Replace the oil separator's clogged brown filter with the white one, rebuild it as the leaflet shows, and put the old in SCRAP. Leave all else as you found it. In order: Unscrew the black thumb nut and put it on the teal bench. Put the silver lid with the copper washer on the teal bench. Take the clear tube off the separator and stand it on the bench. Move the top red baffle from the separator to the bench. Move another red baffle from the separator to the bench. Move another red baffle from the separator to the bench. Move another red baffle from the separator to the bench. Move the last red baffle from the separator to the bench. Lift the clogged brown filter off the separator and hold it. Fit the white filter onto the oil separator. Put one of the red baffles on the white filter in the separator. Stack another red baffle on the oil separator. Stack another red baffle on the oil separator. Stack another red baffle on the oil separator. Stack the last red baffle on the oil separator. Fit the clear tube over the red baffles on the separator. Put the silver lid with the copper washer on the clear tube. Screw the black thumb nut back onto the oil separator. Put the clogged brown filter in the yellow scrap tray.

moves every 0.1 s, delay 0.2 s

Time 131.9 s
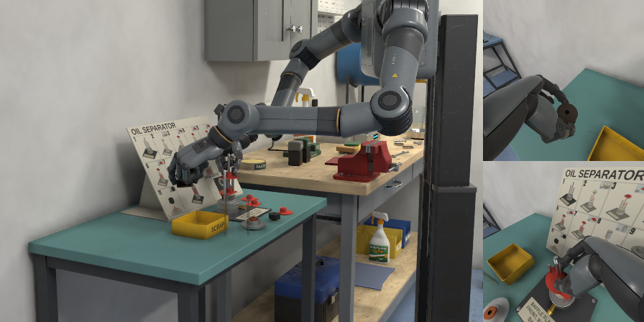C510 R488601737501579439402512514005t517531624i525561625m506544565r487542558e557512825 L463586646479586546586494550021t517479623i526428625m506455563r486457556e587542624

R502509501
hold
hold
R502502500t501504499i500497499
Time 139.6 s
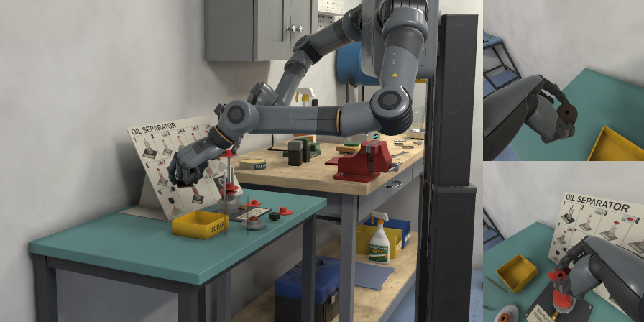C510 R487582736499580440402511515006t517530624i525560625m506545565r487542558e561507831 L463586646479586546586494550021t516479623i526428625m506455563r486457556e587541624

R503509500
hold
hold
R501511500500494500500
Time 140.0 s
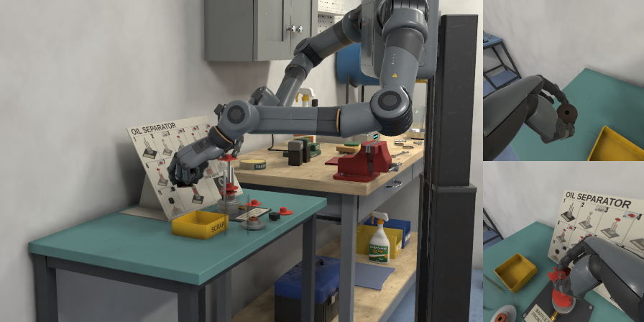C510 R488585736498580440402509515006t516530623i525560625m506545565r487542558e562510830 L463586646479586546586494550021t516479623i526428625m506455563r486457556e587542624

R500521500500488500500i499491497
R500529501500491500500t502509498
R501533501t502511498i499489496m500500499r500501499
R502531501
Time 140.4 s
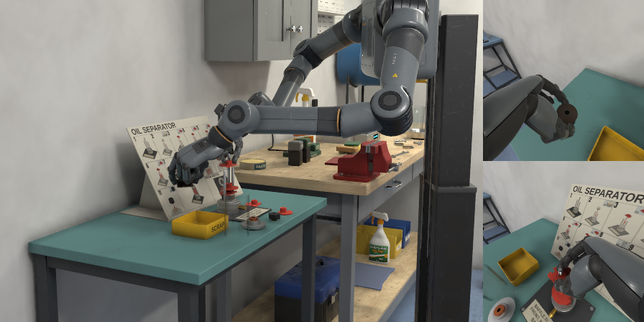C510 R487591736504580440401509505006t516530623i525560625m506545565r487542558e561511829 L463586646479586546586494550021t516479623i526428625m506455563r486457556e587542624

R502523501t502512497
R502513500
Lt504488498
hold
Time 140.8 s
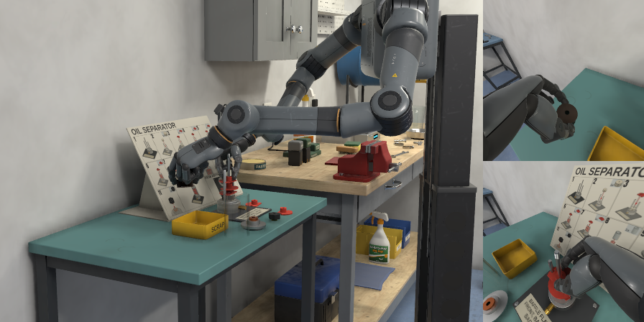C510 R487603736505580440401510504005t516531624i525560625m506545564r486543557e563520825 L463586646479586546586494550021t516479623i526428625m506455563r486457556e587542624

hold
hold
R502501501t502508498i499492497
R502502501t501503499i500497499
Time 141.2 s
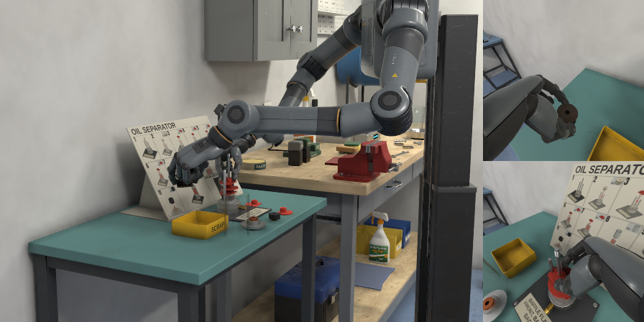C510 R487603736505580440401509504005t516531624i525560625m506545564r486543557e564521824 L463586646479586546586494550021t518479623i526428625m506455563r486457556e587542624

Rt500499500i500501500
R502501502t500499500i500501500
R506500509t500498500i500502500 Lt501487498
R511498519t500498500i500502500
R517495528t500495500i501505500m500500502r500499501e509488515
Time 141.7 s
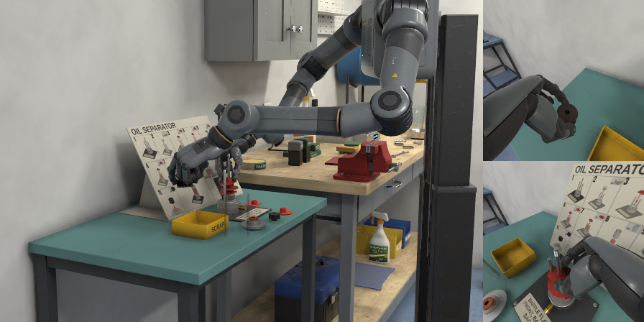C510 R487603737505580440401509504008t516529624i525562625m506545564r486543557e564521825 L463586646479586546586494550021t518479623i526428625m506455563r486457556e587542624

R521493533500499500500t500490500i501510499m500499505r500499505e512485518
R521495527500498500500t500490500i501511500m500500506r500497507e512488515
R521500516499497500500m500500506r500498507e508495508
R526509502499497500500i500503500m500500506r500499505
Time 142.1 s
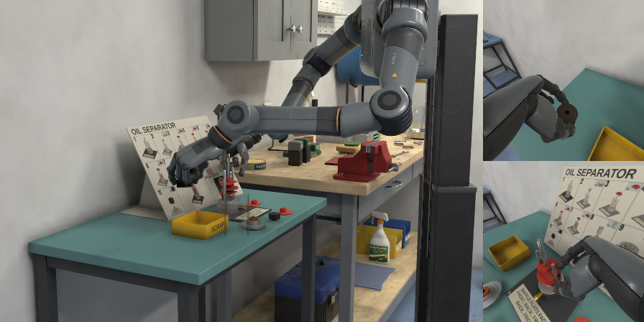C510 R493601748505580441400509504015t516524624i525568625m506545566r487542558e571517833 L463586646479586546586494550021t517479623i526428625m506455563r486457556e587541624

R532518492500497499500t501499500r500500503
R539524486501496499500m500499503
R543525485500495500500r500500501
R544525486500495500500m500500501
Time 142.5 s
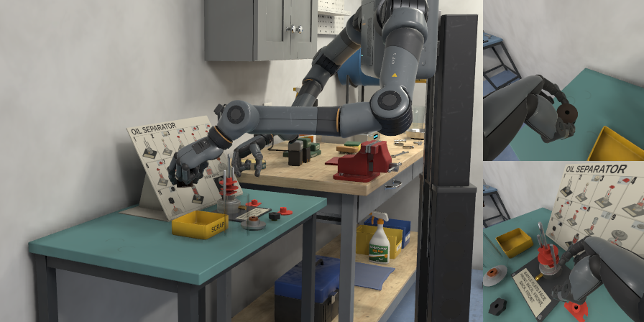C510 R504604750508580441400510499026t516518624i526575625m506544573r487540566e579519836 L463586646479586546586494550021t517479623i526428625m506455563r486457556e587541624

R540523487500496500500
R530518490
R520513493500498499500
R510507496
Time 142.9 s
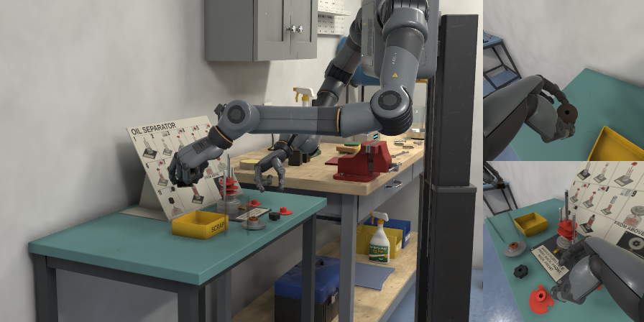C510 R523614744513580442401510492026t517517624i526575625m506544575r487540566e590528834 L463586646479586546586494550021t517479623i526428625m506455563r486457556e587541624

hold
hold
R502500501
R503501499t500503500i500497500
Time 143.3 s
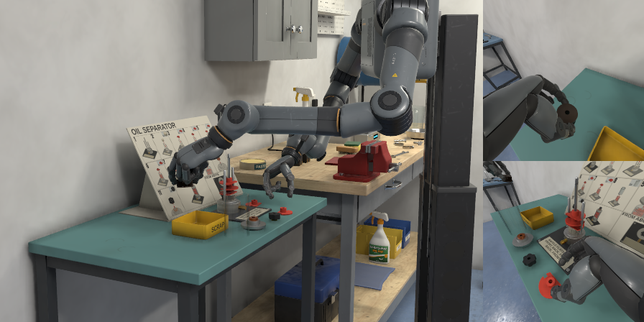C510 R528618742515580442401511490026t517517624i526575625m506544575r487540566e593531832 L463586646479586546586494550021t517479623i526428625m506455563r486457556e587541624

R505508492500501500500t500506500i500495500
R507516486500502500500i500495500e496516484
R506519487500502501500t500505500i500495500e498517482
R505518492500502501500t500505500i500495500e499515484
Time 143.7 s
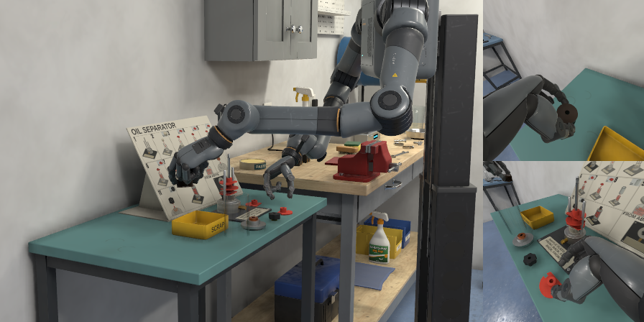C510 R528619740514580442401511491022t517520624i526573625m506544575r487540566e594532831 L463586646479586546586494550021t517479623i526428625m506455563r486457556e587541624

R503513497500501500500t500505500i500495500e496509489
R502506500t500505500i500495500e493504494
Rt500505500i500494500
Rt500505500i500494500
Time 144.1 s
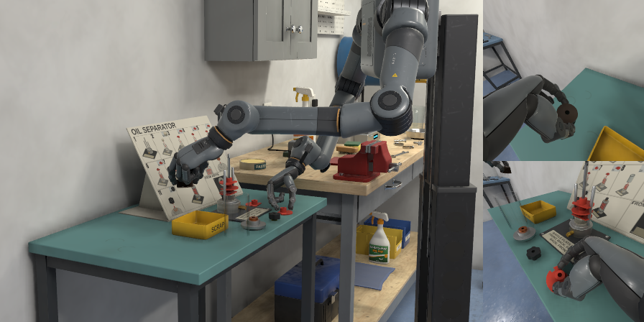C510 R530626736513580442401511493013t517526624i525567625m506544575r487540566e597539825 L463586646479586546586494550021t517479623i526428625m506455563r486457556e587541624

Rt500505500i500494500
Rt500503499i500496499
Rt501509497i499492497m500500498r500500498
Rt502514495i499487494m500500497r500500497
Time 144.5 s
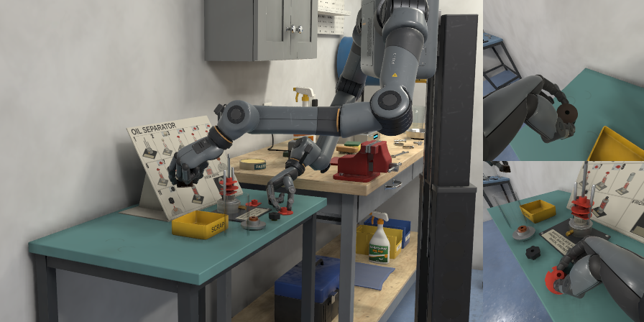C510 R530626736513580442401511493007t517530624i525562626m506544575r487540566e597539825 L463586646479586546586494550021t517479623i526428625m506455563r486457556e587541624

Rt502515495i499486494
R501500500i499485495m500500497r500500497
R502492500m500500497r500500497
R501482500m500500497
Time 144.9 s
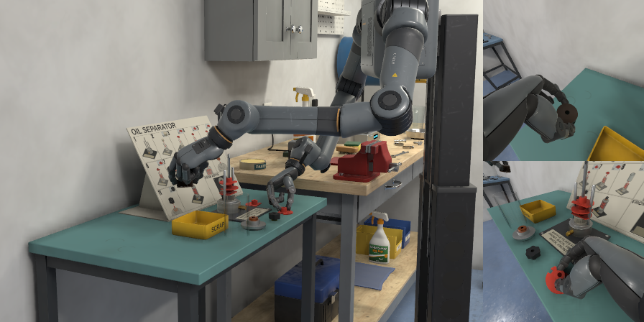C510 R530626736513580442401511493004t516532623i525561625m506544572r487540564e597539825 L463586646479586546586494550021t517479623i526428625m506455563r486457556e587541624

R498472501500501500500t505513496m500500497r500500497
R495464503500502500500
R487461506500504500500i499485494m500500497r500501497
R479462508500505500500e471472512
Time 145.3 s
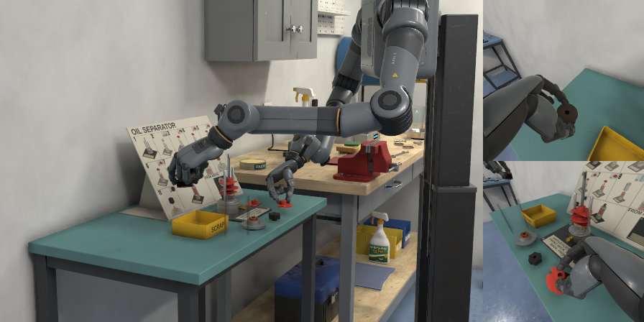C510 R529618736512580442401511494003t515532623i525560625m506544569r487540561e594534830 L463586646479586546586494550021t517479623i526428625m506455563r486457556e587541624

R475462509500506500500m500500497r500501498e470472510
R474463509500507500500e474474507
R473463509500507500500
R473465509500507500500m500501498r500501499
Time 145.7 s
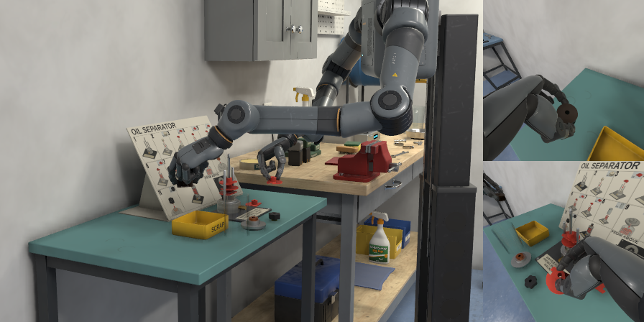C510 R520601740507580441401510502004t515532623i525560625m506544566r487541558e586522837 L463586646479586546586494550021t517479623i526428625m506455563r486457556e587541624

R472469510500506500500
R470475511500504500500
R469482511500502500500
R470489511e476485494
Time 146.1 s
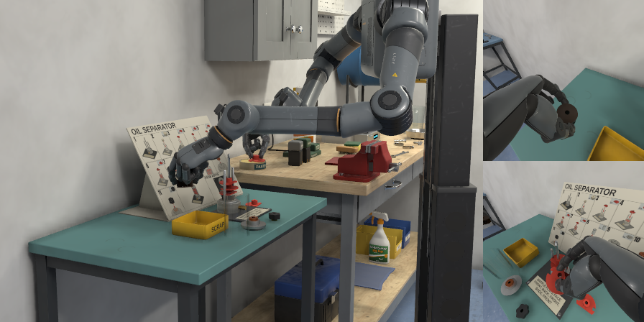C510 R507585744501580440401511512004t515532623i525560625m506545563r487542557e579512840 L463586646479586546586494550021t517479623i526428625m506455563r486457556e587541624

R476494508e479490493
R483497506500501501500t506514496e483494493
R493499503e488498494
Re492501495
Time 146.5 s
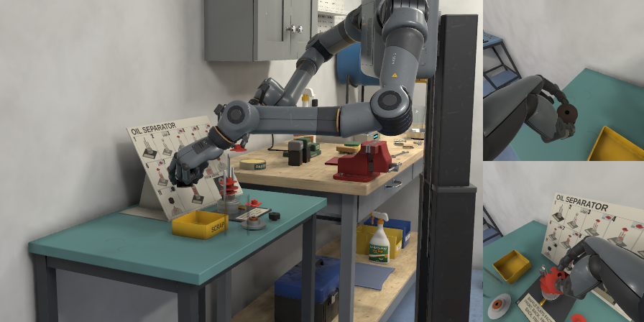C510 R493579749500580440402511514004t515532623i525560625m506545563r486542556e573505839 L463586646479586546586494550021t517479623i526428625m506455563r486457556e587541624

hold
hold
hold
hold
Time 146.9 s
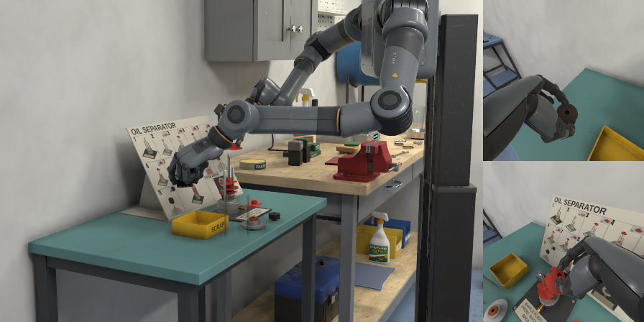C510 R491579749499580440402510515005t517532623i525560625m506545563r486542556e572504839 L463586646479586546586494550021t517479623i526428625m506455563r486457556e587541624

hold
R503502500
hold
hold
Lt504487498
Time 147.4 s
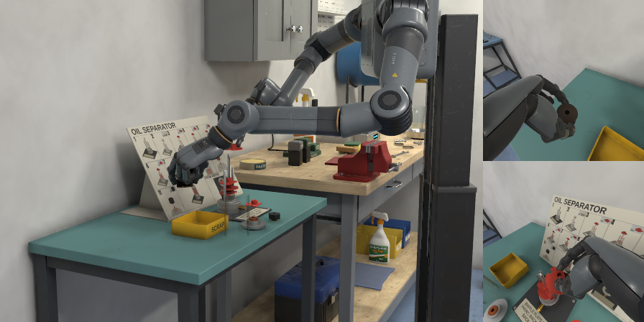C510 R491579749499580440402510515005t517532623i525560625m506545563r486542556e572505839 L463586646479586546586494550021t517479623i526428625m506455563r486457556e587541624

hold
R501501497
R500501490
R498501483
R496501477 Lt501487497
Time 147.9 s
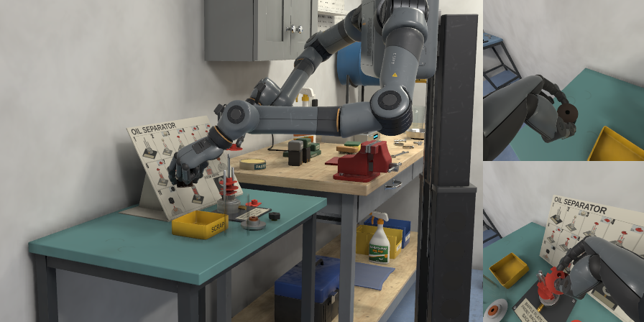C510 R491579749499580440402510515005t517532623i525560625m506545563r486542556e572505839 L463586646479586546586494550021t518479624i526428625m506455563r486457556e587541624

R496501477
R497501481
R499502488
hold
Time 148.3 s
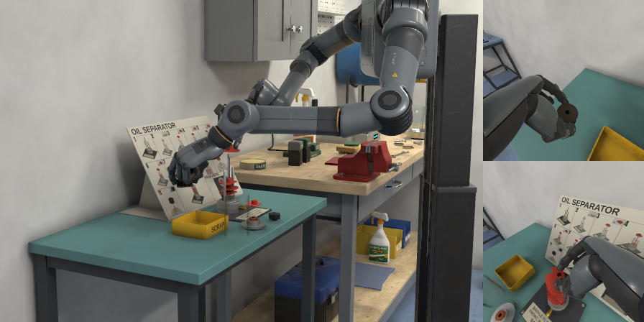C510 R489579740499580440402510515005t517532623i525560625m506545563r486542556e567509834 L463586646479586546586494550021t518479623i526428625m506455563r486457556e587541624

R502502500500500500500
R502503501
R502504500
R502506500
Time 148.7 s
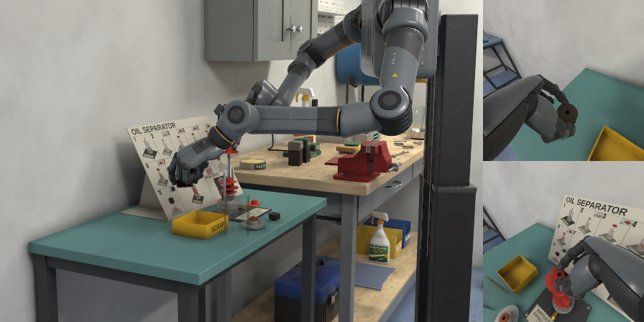C510 R488580737499580440402510515005t517532623i525560625m506545563r486542556e565511832 L463586646479586546586494550021t517479623i526428625m506455563r486457556e587541624

R502506500
hold
hold
hold
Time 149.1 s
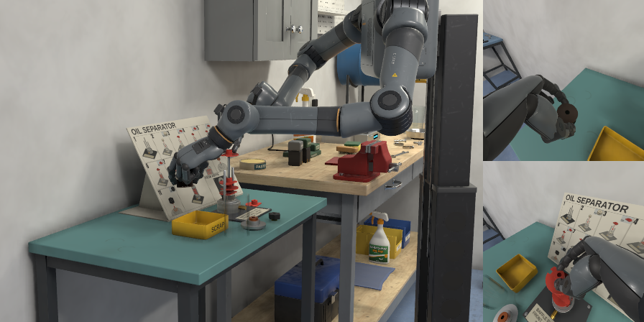C510 R488582737500580440402511515005t517532623i525560625m506545563r486542556e565512831 L463586646479586546586494550021t517479623i526428625m506455563r486457556e587541624

hold
R502507500500500499500
R502512500
R502509500499500499500
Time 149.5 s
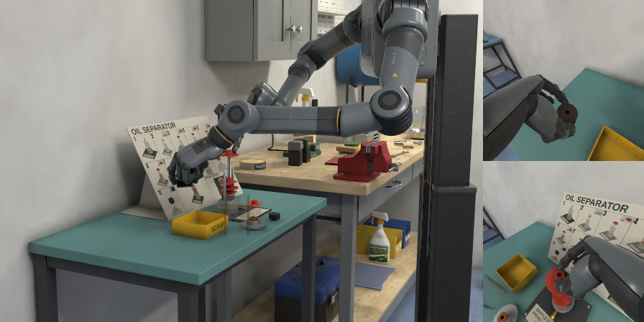C510 R488582737499580440402510515005t517532623i525560625m506545563r486542556e565512831 L463586646479586546586494550021t517479623i526428625m506455563r486457556e587541624

hold
hold
hold
hold
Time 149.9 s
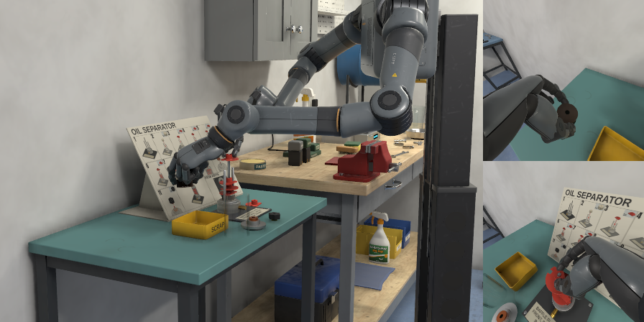C510 R488585737501580440402512515005t517532623i525560625m506545563r486542556e565514831 L463586646479586546586494550021t517479623i526428625m506455563r486457556e587541624

R502510500501502500500e493505492
R503519500501504500500e496513489
R503524500500503500500e498517487
R502525500e499517487
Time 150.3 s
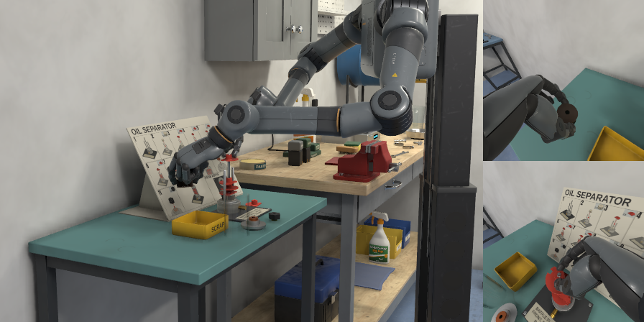C510 R488586737500580440402512516005t517532623i525560625m506545563r486542556e565515830 L463586646479586546586494550021t517479623i526428625m506455563r486457556e587541624

R502523500e498515487
R502517500t504514497e496510489
R502509500e495505492
Re494502494
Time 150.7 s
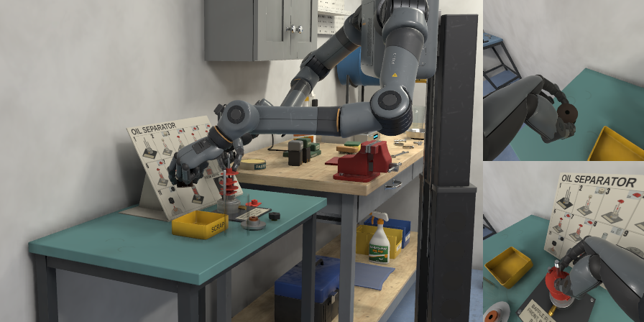C510 R488597737499580440402512518005t517532623i525560625m506545563r486542556e567522827 L463586646479586546586494550021t517479623i526428625m506455563r486457556e587541624

hold
hold
hold
hold
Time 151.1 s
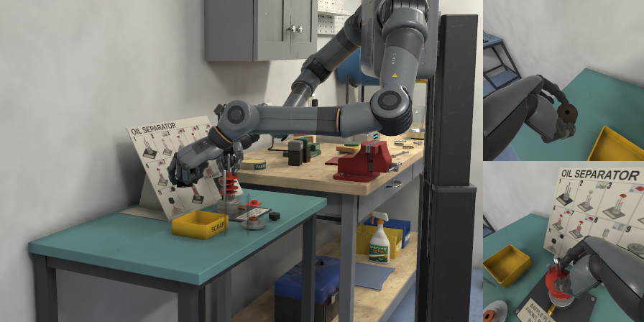C510 R488599737498580440402512519005t517531624i525560625m506545563r486542556e568524826 L463586646479586546586494550021t517479623i526428625m506455563r486457556e587541624

R502500500
hold
R502500500
hold
hold
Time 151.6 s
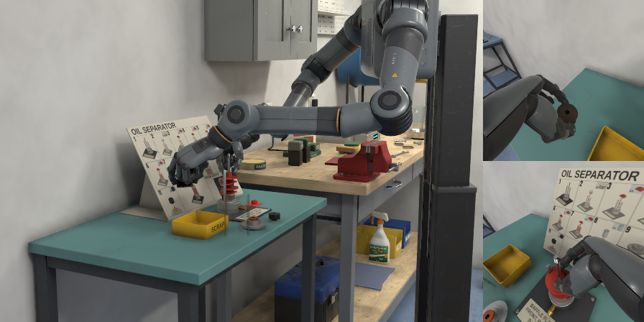C510 R488599737498580440402512519005t517531624i525560625m506545563r486542556e568523826 L463586646479586546586494550021t517479623i526428625m506455563r486457556e587541624

R502501500t503511497i499489496 Lt501488498
R502502500t501504499i500496499
Rt500499500i500501500
R502501502i500501500
R506499510t500498500i500501500
